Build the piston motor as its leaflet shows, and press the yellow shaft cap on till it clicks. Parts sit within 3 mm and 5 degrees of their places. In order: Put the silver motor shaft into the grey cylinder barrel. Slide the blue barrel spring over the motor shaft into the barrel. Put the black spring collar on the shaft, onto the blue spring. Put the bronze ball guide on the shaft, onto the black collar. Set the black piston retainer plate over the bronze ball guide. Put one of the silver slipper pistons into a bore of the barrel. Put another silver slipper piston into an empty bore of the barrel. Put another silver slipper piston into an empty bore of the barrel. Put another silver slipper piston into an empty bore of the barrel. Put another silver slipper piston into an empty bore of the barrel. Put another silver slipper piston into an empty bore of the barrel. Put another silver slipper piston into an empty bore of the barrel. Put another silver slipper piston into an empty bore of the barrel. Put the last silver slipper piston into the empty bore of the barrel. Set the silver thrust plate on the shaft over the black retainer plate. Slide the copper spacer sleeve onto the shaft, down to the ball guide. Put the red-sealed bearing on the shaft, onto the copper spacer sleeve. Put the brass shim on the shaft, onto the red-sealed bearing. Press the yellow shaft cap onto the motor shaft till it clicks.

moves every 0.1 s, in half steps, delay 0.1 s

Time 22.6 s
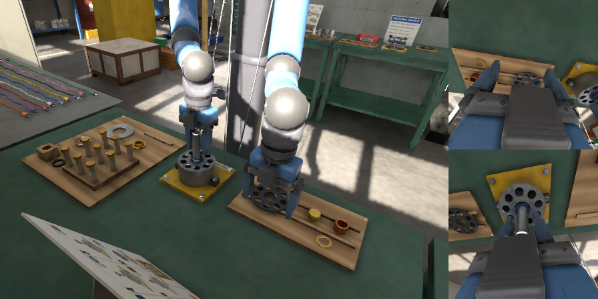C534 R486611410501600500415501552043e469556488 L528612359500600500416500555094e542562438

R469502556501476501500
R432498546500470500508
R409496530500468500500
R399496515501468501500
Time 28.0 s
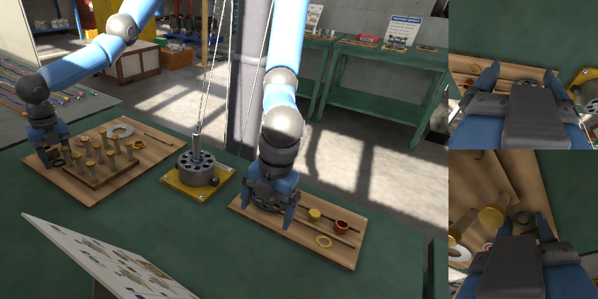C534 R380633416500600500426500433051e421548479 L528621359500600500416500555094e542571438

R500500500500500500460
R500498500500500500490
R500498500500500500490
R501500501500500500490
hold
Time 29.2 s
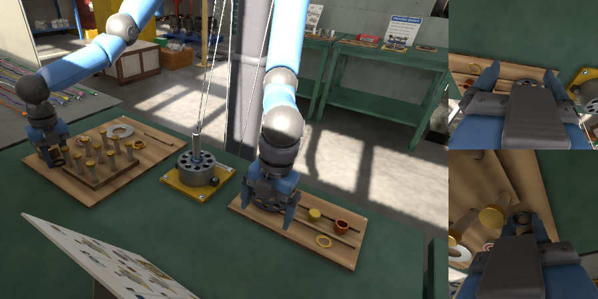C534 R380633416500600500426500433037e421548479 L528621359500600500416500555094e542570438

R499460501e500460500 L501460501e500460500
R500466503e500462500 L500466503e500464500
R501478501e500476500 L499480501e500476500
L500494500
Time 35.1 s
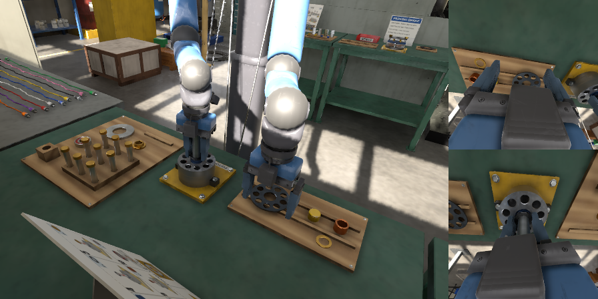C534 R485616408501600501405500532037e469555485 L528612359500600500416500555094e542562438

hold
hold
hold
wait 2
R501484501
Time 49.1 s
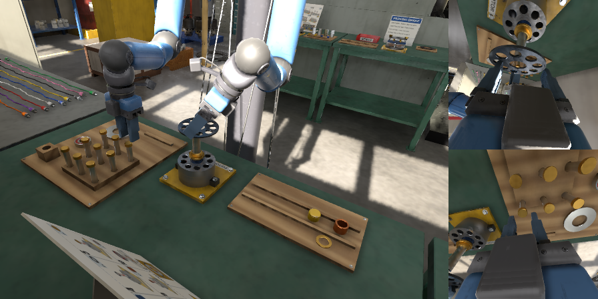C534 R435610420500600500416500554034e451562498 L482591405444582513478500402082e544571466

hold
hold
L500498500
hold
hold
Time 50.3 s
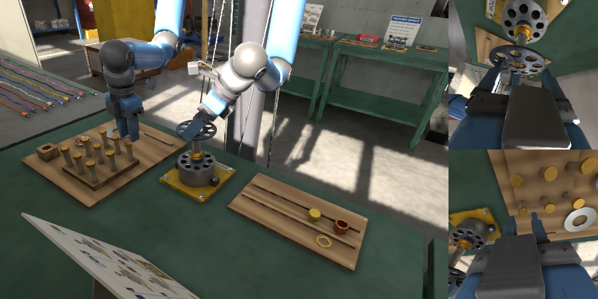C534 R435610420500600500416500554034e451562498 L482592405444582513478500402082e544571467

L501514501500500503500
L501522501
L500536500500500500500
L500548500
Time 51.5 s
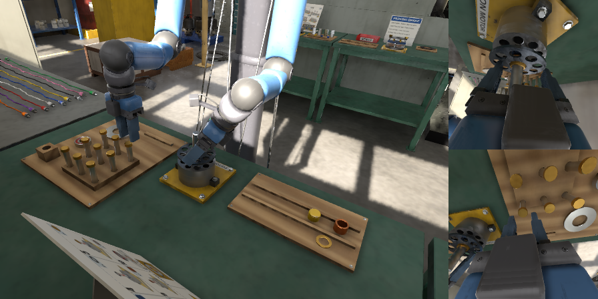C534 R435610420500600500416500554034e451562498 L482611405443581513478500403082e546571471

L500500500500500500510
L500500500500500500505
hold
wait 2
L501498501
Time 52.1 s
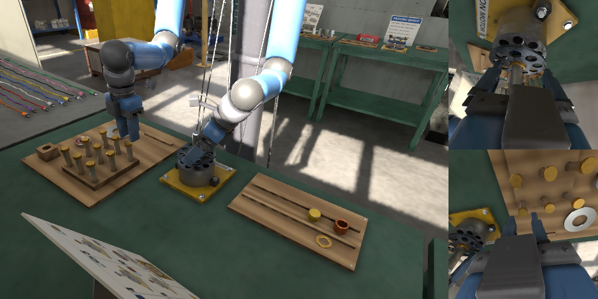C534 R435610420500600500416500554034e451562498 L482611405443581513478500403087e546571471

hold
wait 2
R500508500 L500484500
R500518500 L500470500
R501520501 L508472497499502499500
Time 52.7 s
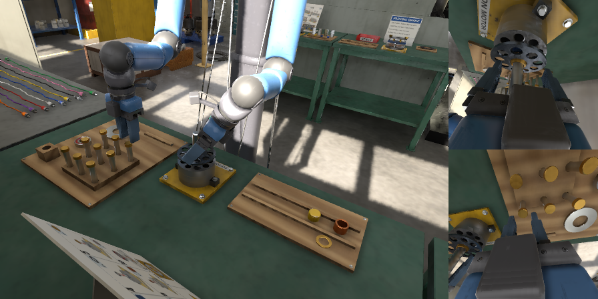C534 R435612420500600500416500554034e451562498 L482609405443581513478500403087e546571471

R501518501500500500466 L522484491497504494500
R500512500 L546500480495508490500
R500504500 L567512472494510486500
L577516468489512482500
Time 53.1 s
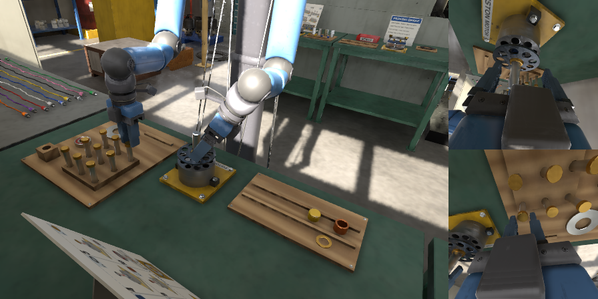C534 R435615420500600500416500554022e451562498 L489607402448585513473498404087e545571469

L579514465488514481460
L588516462488516478460
L595520460488518475460
L598520457486518476500
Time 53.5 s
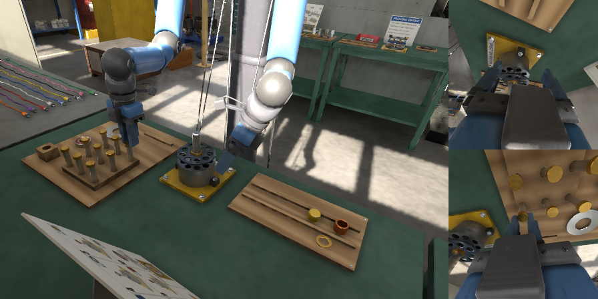C534 R435615420500600500416500555021e451562498 L507610393463592510462495407087e546571465

L600518457486518476460
L602518455485516475474
L600518454486516474500
L600518454486518474500
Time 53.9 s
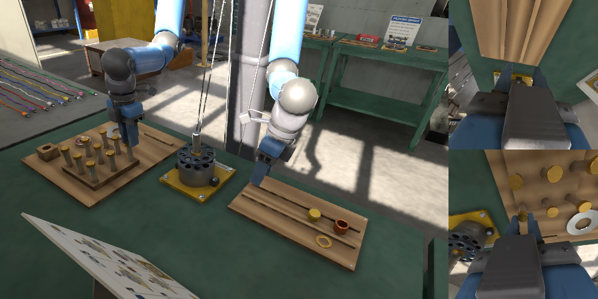C534 R435615420500600500416500555021e451562498 L529614383480598503450493414044e547570461

L600518454485518475500
L600518454485518475500
L600518454486518476500
L599516456485516475500
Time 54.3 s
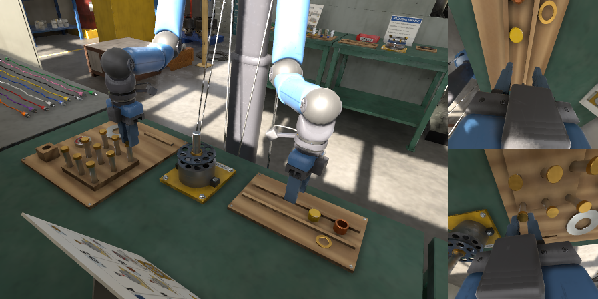C534 R435615420500600500416500554021e451562498 L548618374496600496439494421044e549569456

L595516457485516475500
L584514460486518476500
L568512465488516478500
L550512476491508486500
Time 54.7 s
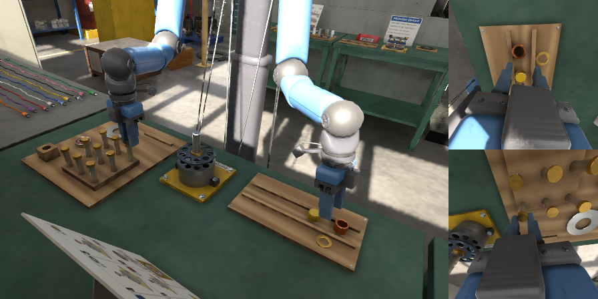C534 R435615420500600500416500554021e451562498 L570622364513598484427499431044e552568453

L535510483
L519504491
hold
hold
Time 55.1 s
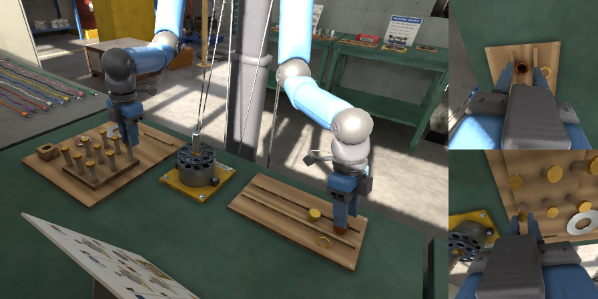C534 R435615420500600500416500555021e451562498 L577624361517597481426500433044e554567451

hold
R500484500
R500468500
R500446500
R504432501
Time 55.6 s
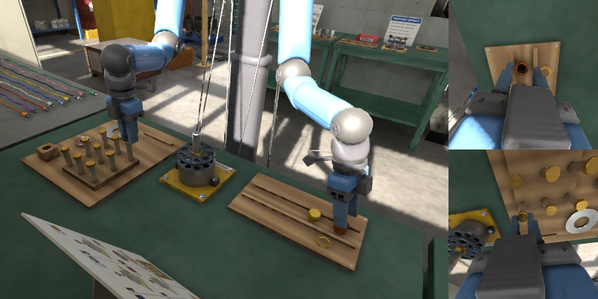C534 R435612420500600500416500554021e451562498 L577624361517597481426500433044e553567451

R527434500500504500500
R554446501499508499500
R576460500496512499500
R592470501493516499500
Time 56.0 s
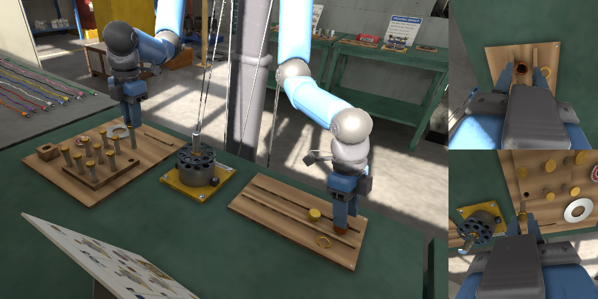C534 R441598420500600499418501557021e452562496 L577624361517597481426500433044e553567451

R598478501491518497500
R600480501491518495500
R600482501494518495500
R598484501496518496500
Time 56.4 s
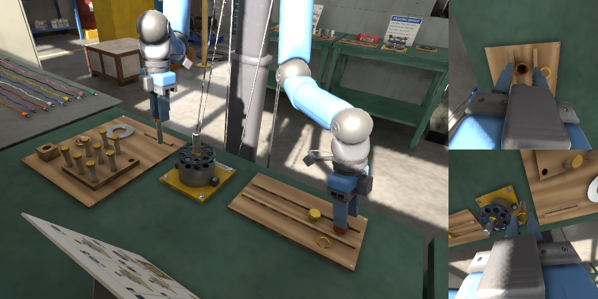C534 R462593420501600493426506567021e459563498 L577624361517597481426500433044e553567451

R595486501497516497500
R588488503499516499500
R567492502
R541496500501506499500
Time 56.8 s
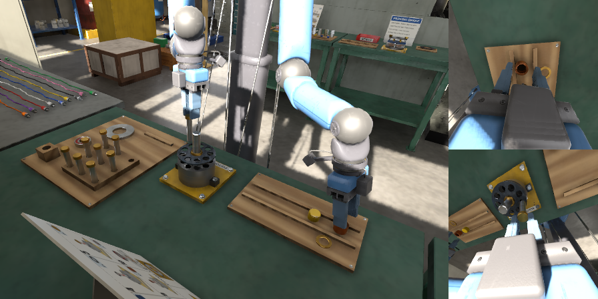C534 R483590420502600491435508576021e467562498 L577624361517597481426500433044e553567451

R518498501
hold
hold
hold
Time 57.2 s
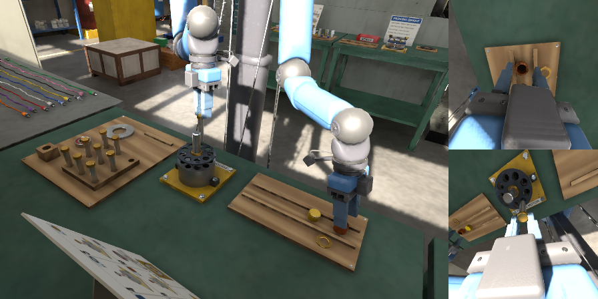C534 R488590420502600491438508578021e469561497 L577624361517597481426500433044e553567451

hold
R501512496506500503500
R503524491511500502500
R503528491511500502500
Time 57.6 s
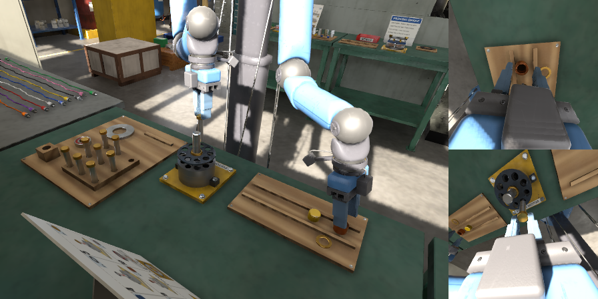C534 R488591419501600493438506578021e469561496 L577624361517597481426500433044e553567451

R500528494509500503500
R501528499
R500526500
R500528503
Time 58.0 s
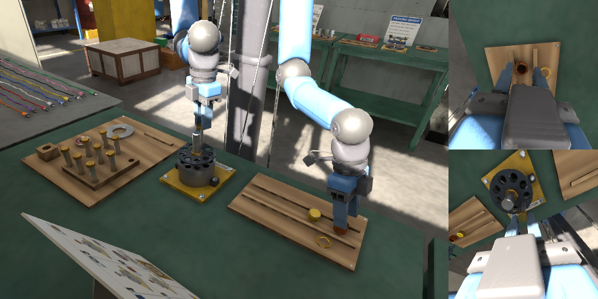C534 R489597418500600500437500578021e470559493 L577624360517597481426500433044e553567451

R499530501
R500542500
R500554500
R500548500
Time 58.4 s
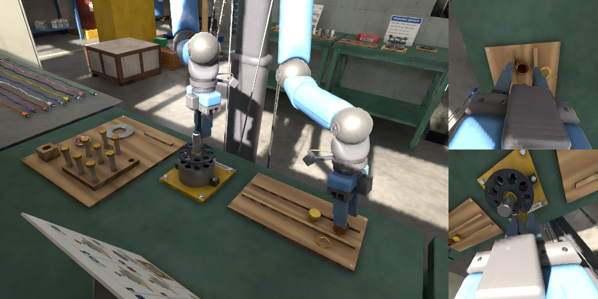C534 R489604418500600500437500578021e469560494 L577624361517597481426500433044e553567451

R499532501
R499516501
hold
hold
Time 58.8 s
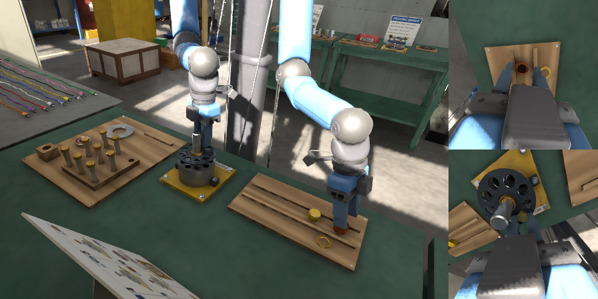C534 R489611418500600499437501578021e469561496 L577624361517597481426500433044e553567451

R500502500
R500500500501500499510
R500500500501500499505
R500500500500500500500
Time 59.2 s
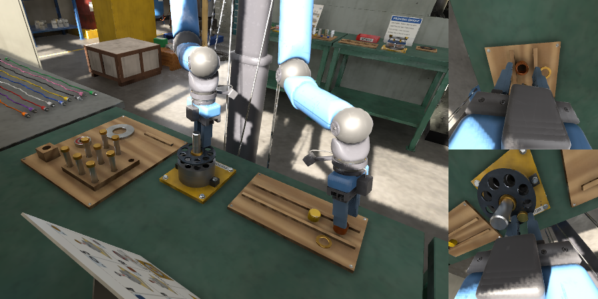C534 R489611418500600499437501578021e469561496 L577624361517597481426500433044e553567451

hold
hold
hold
hold
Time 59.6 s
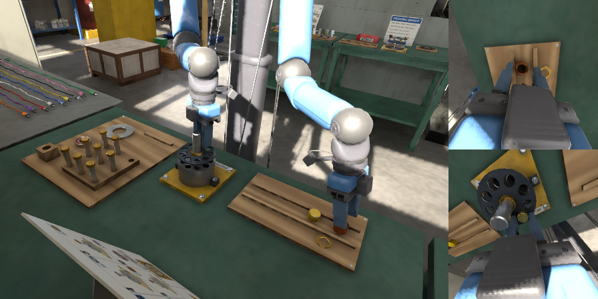C534 R489611418500600499437501578026e469561496 L577624361517597481426500433044e553567451

hold
R500482500
R497468503
R483470512
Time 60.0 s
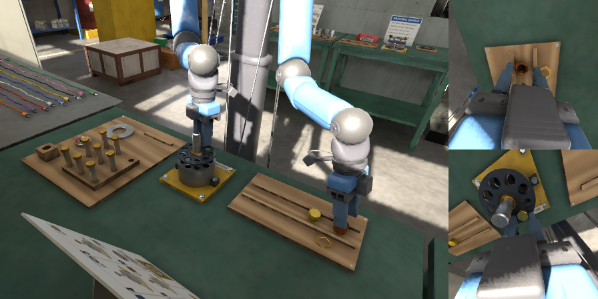C534 R488609418500600499437501578026e469561495 L577624361517597481426500433044e553567451

R463482523500504500500
R434498523500506500500
R407510517500508500508
R392512501501510501500
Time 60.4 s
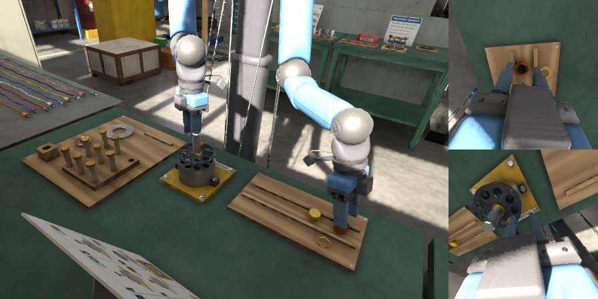C534 R478606422500600499440501580026e466563499 L577624361517597481426500433044e553567451

R390508483501510501500
R393506471500510500500
R397506464500510500500
R398504457501510501500
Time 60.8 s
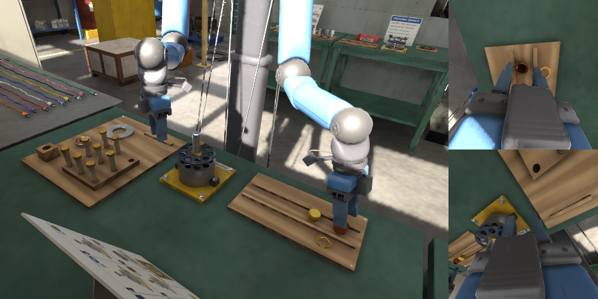C534 R454608419501600500446501584034e458563499 L577624361517597481426500433044e553567451

R399504455500510503500
R401504454499510501500
R409506454499510501500
R432506464
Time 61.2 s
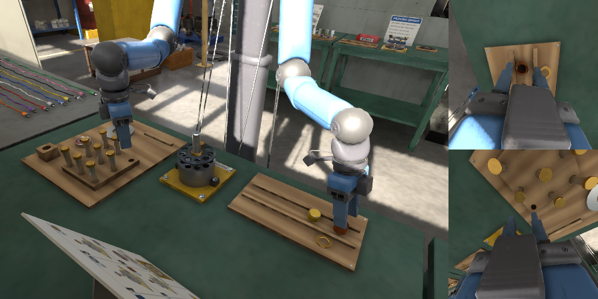C534 R432609409500600500453500588034e449557489 L577624361517597481426500433044e553567451

R458504477500502500500
R481502488
hold
hold
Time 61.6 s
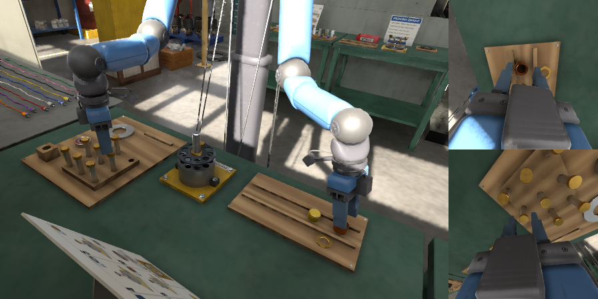C534 R423611405501600500455500589034e444551482 L577624361517597481426500433044e553567451

hold
hold
hold
R500508500
R500518500
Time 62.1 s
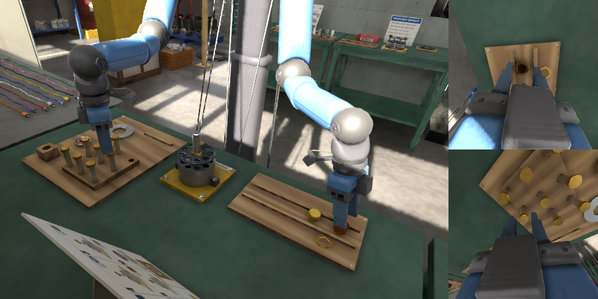C534 R424610405500600500455500589034e444551482 L577624361517597481426500433044e553567451

R500520500
R500518500
R500512500
hold
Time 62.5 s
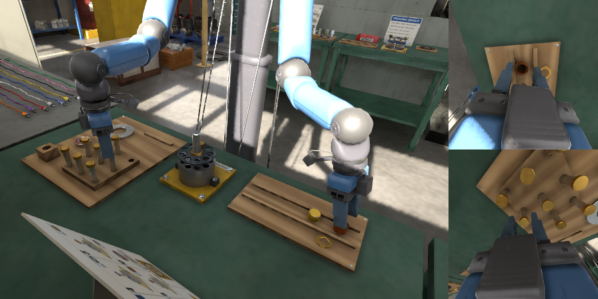C534 R424614405500600500455500589034e444551482 L577624361517597481426500433044e553567451

hold
R501498501500500500466
hold
hold
hold
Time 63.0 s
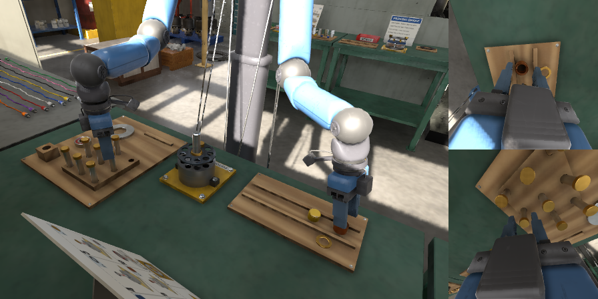C534 R424615405500600500455500589034e444551482 L577624361517597481426500433044e553567451

hold
hold
R499500501
hold
hold
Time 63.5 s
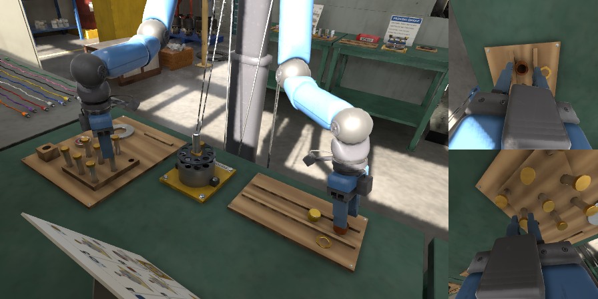C534 R424615405500600500455500589021e444551482 L577624361517597481426500433044e553567451

hold
R500484500
R500464500
R500438500
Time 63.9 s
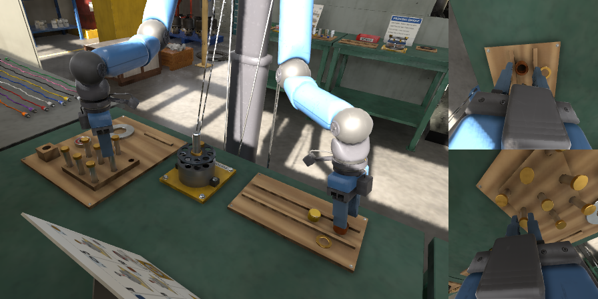C534 R424613405500600500455500589021e444551482 L577624361517597481426500433044e553567451

R504422501
R521428506500504500500
R541446511500508500500
R554466515499518499500
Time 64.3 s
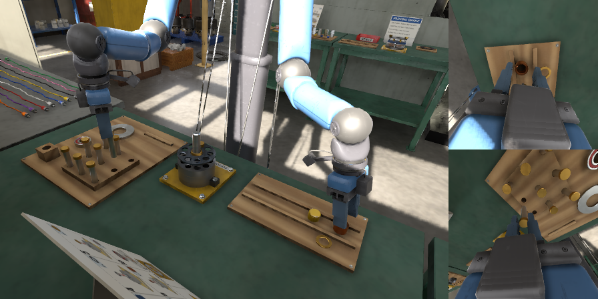C534 R427598406500600500457500590021e445552482 L577624361517597481426500433044e553567451

R566478518497528497500
R577486520496532499500
R586490523496532499500
R591492525496532496500
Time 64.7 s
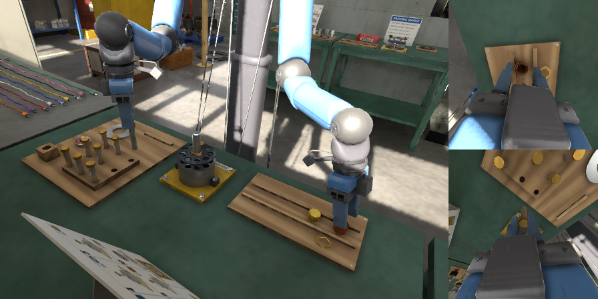C534 R442593409500600497476503597021e451556487 L577624361517597481426500433044e553567451

R591490525496532496500
R586492523496532496500
R581492521497532497500
R580488523497530497500
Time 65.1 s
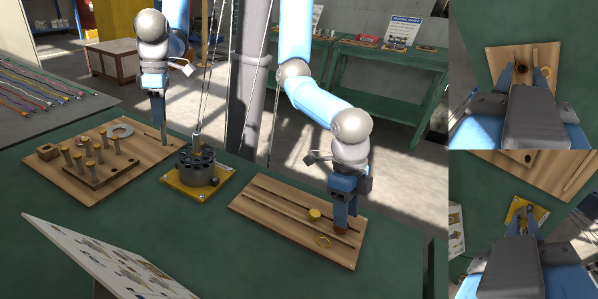C534 R459592413502600493497507600021e459560493 L577624361517597481426500433044e553567451

R579488521497526497500
R563490518497520497500
R541496511499512499500
R520498505499506499500
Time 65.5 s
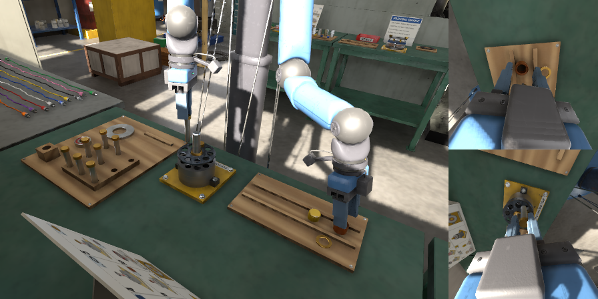C534 R477590418501600490518509598021e465562496 L577624361517597481426500433044e553567451

hold
hold
hold
hold
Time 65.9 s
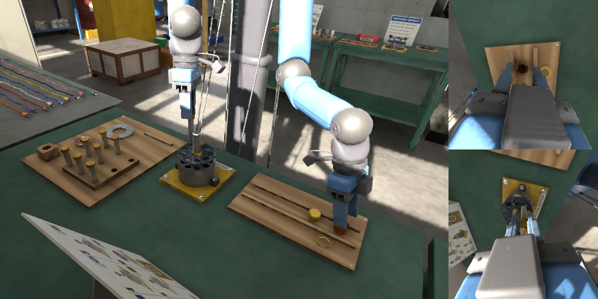C534 R478590418502599490520509598021e465562497 L577624361517597481426500433044e553567451

R501510496507500501500
R501522493514500502500
R501528493513500504500
R501528493509500503500
